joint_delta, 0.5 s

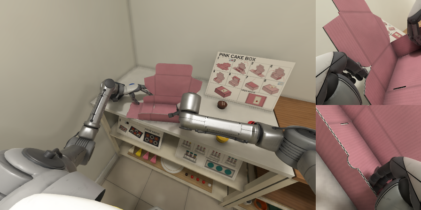R joints 69 21 -80 103 36 -80 62, 601 95 892, 5 -22 -97, 84 53 -8, 55, tips 13 16 134, 25 86 135, 7 86 136, -11 90 131. L joints 17 32 16 96 80 -73 -41, 654 377 904, 30 -42 -86, -64 57 -51, 92, tips 10 -1 135, 24 -105 137, 7 -113 135, -12 -113 131. Torso joints 730. Base. Head 25 43. Camera 129 36 1433, 66 30 -69, 42 -91 0

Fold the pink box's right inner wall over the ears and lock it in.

R492562504528535631357511t499495500i500505500m500506500r499505500 L501495501485508501491506t499506500i501501500m500500500r500500500 E499500
